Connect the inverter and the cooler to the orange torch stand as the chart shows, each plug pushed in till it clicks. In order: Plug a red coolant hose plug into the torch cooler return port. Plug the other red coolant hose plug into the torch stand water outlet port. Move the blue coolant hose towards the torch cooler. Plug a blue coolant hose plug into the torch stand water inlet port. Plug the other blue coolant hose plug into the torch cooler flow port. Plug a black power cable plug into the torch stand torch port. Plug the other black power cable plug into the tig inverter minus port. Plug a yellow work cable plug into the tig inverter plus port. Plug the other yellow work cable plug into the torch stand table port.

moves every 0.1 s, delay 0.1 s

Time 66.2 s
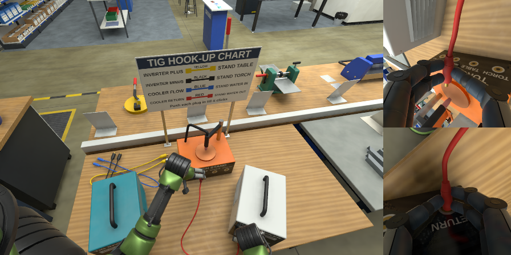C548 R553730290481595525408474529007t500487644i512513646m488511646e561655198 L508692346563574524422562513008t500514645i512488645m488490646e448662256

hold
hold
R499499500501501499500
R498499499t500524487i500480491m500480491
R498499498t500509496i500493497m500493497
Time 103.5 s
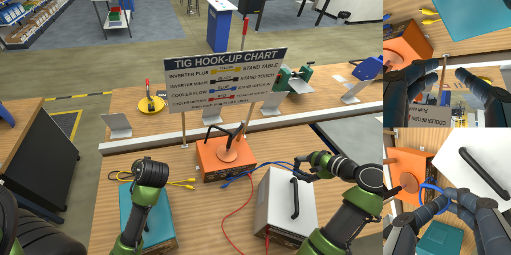C548 R599653331484594530543534416000t500494645i512504646m488503646e569660249 L463665342517585550403507522023t500520645i512480647m488480646e442662242

R496499506501499500500 B496500496
R495499508 B495499495
R494498509501498500500 B494499494
R494499513 B493499493
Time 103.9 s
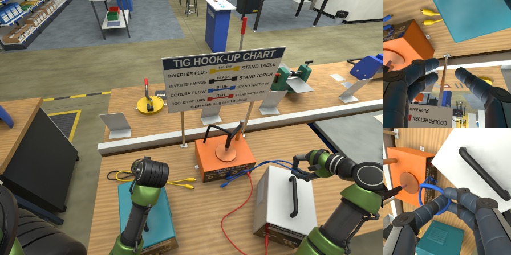C548 R598653333484594530544535417000t500494645i512504646m488503646e570659249 L463665342517585550403507522023t500520645i512480647m488480646e442662241

R492499516500498500500 B491499491
R490500519500498500500 B490499490
R489499521500497500500 B489499489
R488499523501497500500 B488499488
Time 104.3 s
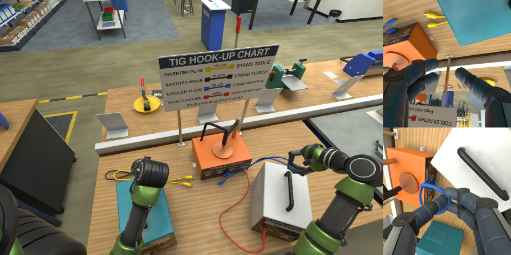C548 R595653339483594530546534418000t500494645i512504646m488503646e570658253 L463665342517585550403507521023t500520645i512480647m488480646e442662241

R487499525501497500500 B487498487
R486499526501497500500 B486498487
R485498528501496500500 B485499486
R484499529500496500500 B484499485
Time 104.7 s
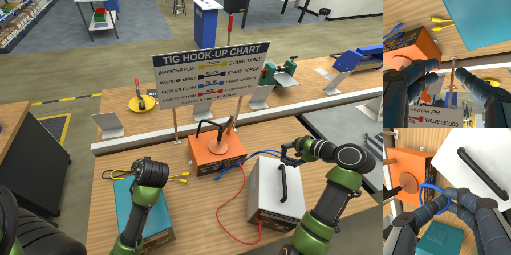C548 R591653347482594529548534420000t500494645i512504646m488503646e571657258 L463665342517585550403507521023t500520645i512480647m488480646e442662242

R482499531500496500500 B484498484
R480499531500496500500 B484498483
R480499532501496500500 B483498483
R480499532501496500500 B483498483
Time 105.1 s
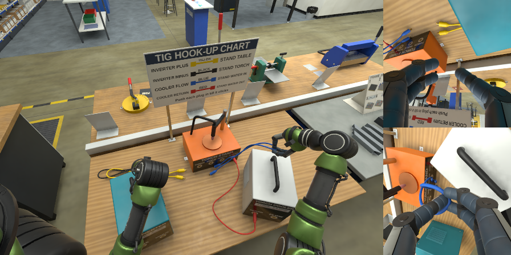C548 R585653359481594528553534422000t500494645i512504646m488503646e572654265 L463665342517585550403507521023t500520645i512480647m488480646e442662241

R480498532501496500500 B483498483
R479498532501496501500 B483499483
R478499532501496501500 B482499483
R478499531501496500500 B483498483
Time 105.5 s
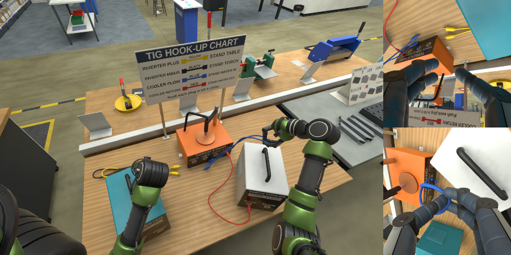C548 R579653369479594527556534425000t500494645i512504646m488503646e571651273 L463665342517585550403507521023t500520645i512480647m488480646e441662242

R478498530501496500500 B483498483
R479498530500496500500 B484498484
R480499529500496500500 B484499484
R479499527501496500500 B485498485
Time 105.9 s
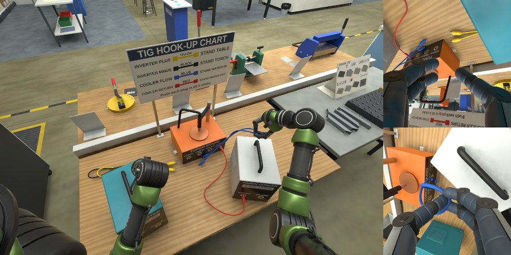C548 R571653380478594526560534427000t500494645i512504646m488503646e570647280 L463665342517585550403507521023t500520645i512480647m488480646e442662242

R480499525501497500500 B486498486
R480499523501497500500 B487499487
R482499522500497500500 B487499488
R483499520500497500500 B488499488
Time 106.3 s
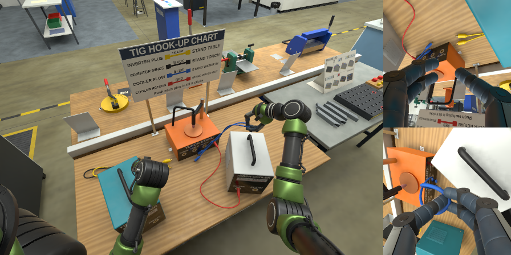C548 R565653390477594525563534430000t500494645i512504646m488503646e569643287 L463665342517585550403507521023t500520645i512480647m488480646e442662242

R484498517 B490499490
R486499515501498500500 B491499491
R488500513501498500500 B492499492
R490499512 B493499493
